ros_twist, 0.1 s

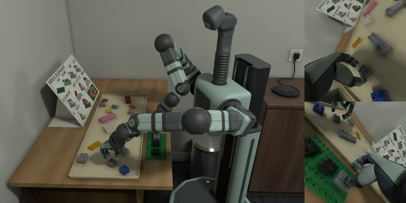R 355 -65 824, -1 0 -100, 94 -35 -1, 35, tips 13 15 104, 20 63 105, 5 63 105, -8 34 55. L 577 70 825, 0 0 -100, -61 79 0, 42, tips 13 -12 105, 20 -67 106, 5 -67 106, -8 -34 55. Base. Camera 674 980 1586, -26 -84 -48, -96 29 0

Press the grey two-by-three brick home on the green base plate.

right_twist: {linear: {x: -0.001, y: 0.002, z: -0.044}, angular: {x: 0.00, y: 0.00, z: 0.00}}
right_gripper: {position: 0.035}
right_thumb: {thumb_x: 0.000, thumb_y: 0.000, thumb_z: 0.000}
right_index: {index_x: 0.000, index_y: 0.000, index_z: 0.000}
right_middle: {middle_x: 0.000, middle_y: 0.000, middle_z: 0.000}
right_ring: {ring_x: 0.000, ring_y: 0.000, ring_z: 0.000}
left_twist: {linear: {x: 0.000, y: 0.000, z: 0.000}, angular: {x: 0.00, y: 0.00, z: 0.00}}
left_gripper: {position: 0.042}
left_thumb: {thumb_x: 0.000, thumb_y: 0.000, thumb_z: 0.000}
left_index: {index_x: 0.000, index_y: 0.000, index_z: 0.000}
left_middle: {middle_x: 0.000, middle_y: 0.000, middle_z: 0.000}
left_ring: {ring_x: 0.000, ring_y: 0.000, ring_z: 0.000}
cmd_vel: {linear: {x: 0.000, y: 0.000}, angular: {z: 0.00}}
